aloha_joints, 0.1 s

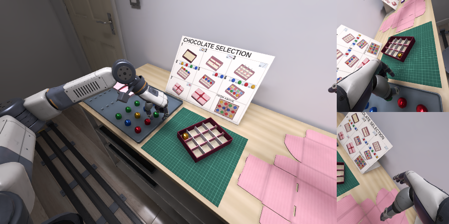R joints 112 72 -77 117 -94 91 -136, 476 -319 272, 0 0 -100, 100 0 0, 96, tips 15 -12 123, 21 106 124, 4 106 125, -13 107 122, -28 104 102. L joints 68 55 -63 108 97 -70 -28, 497 168 66, -1 2 -100, -24 97 2, 19, tips 15 -23 124, 15 -71 126, 6 -43 71, -10 -41 63, -22 -40 57. Torso joints 569. Base. Head 15 44. Camera 129 22 482, 69 19 -70, 26 -96 0
[1.195, 0.959, -1.099, 1.890, 1.694, -1.227, -0.480, 0.19, 0.015, -0.023, 0.124, 0.015, -0.071, 0.126, 0.006, -0.043, 0.071, -0.010, -0.041, 0.063, -0.022, -0.040, 0.057, 1.955, 1.264, -1.340, 2.047, -1.648, 1.589, -2.367, 1.00, 0.015, -0.012, 0.123, 0.021, 0.106, 0.124, 0.004, 0.106, 0.125, -0.013, 0.107, 0.122, -0.028, 0.104, 0.102, 0.569, 0.000, 0.000, 0.000, 0.268, 0.773]

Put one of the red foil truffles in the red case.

[1.156, 1.048, -1.070, 1.869, 1.710, -1.197, -0.507, 0.19, 0.015, -0.023, 0.124, 0.015, -0.071, 0.126, 0.006, -0.044, 0.072, -0.010, -0.041, 0.064, -0.022, -0.040, 0.059, 1.955, 1.264, -1.340, 2.047, -1.649, 1.589, -2.368, 1.00, 0.015, -0.012, 0.123, 0.021, 0.106, 0.124, 0.004, 0.106, 0.125, -0.013, 0.107, 0.122, -0.028, 0.104, 0.102, 0.569, 0.000, 0.000, 0.000, 0.268, 0.773]
